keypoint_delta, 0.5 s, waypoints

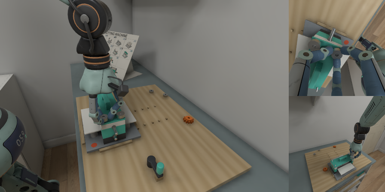R -109 266 350, -1 100 -1, -95 -1 -31, 18, tips 0 -17 146, 15 9 147, -15 8 146. Base. Camera 1237, 1 49 87, 100 -3 0

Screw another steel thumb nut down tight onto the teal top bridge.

R500500501486500494513500507t500510496i485494492m515492492 B500500500
